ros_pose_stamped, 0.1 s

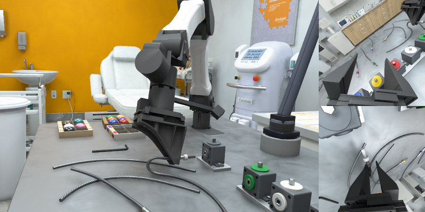R 345 38 33, 25 35 -90, 7 92 38, 22. L 283 361 112, 85 -49 -19, -49 -61 -62, 75. Camera 601 514 230, -41 -90 -16, -91 41 3
right_pose: {position: {x: 0.3454, y: 0.0382, z: 0.0329}, orientation: {x: 0.060, y: 0.974, z: 0.186, w: 0.115}}
right_gripper: {position: 0.0216}
left_pose: {position: {x: 0.2826, y: 0.3607, z: 0.1117}, orientation: {x: -0.635, y: 0.436, z: -0.636, w: 0.049}}
left_gripper: {position: 0.0750}

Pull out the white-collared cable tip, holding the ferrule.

right_pose: {position: {x: 0.3454, y: 0.0381, z: 0.0327}, orientation: {x: 0.060, y: 0.974, z: 0.186, w: 0.115}}
